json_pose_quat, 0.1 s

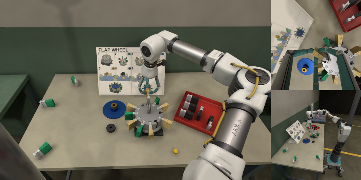R 615 -189 144, 15 -2 -99, -99 2 -15, 17, tips 0 -15 199, 13 7 199, -13 8 199. Base. Camera -2 -86 752, 72 -4 -69, -5 -100 1
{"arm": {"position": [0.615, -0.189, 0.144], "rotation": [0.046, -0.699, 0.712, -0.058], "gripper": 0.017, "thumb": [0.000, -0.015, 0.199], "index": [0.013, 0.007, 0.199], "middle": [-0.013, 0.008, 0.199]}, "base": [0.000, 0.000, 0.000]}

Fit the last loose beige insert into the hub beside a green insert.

{"arm": {"position": [0.615, -0.189, 0.139], "rotation": [0.047, -0.699, 0.711, -0.057], "gripper": 0.003, "thumb": [0.000, -0.008, 0.197], "index": [0.000, 0.002, 0.195], "middle": [0.000, 0.001, 0.194]}}
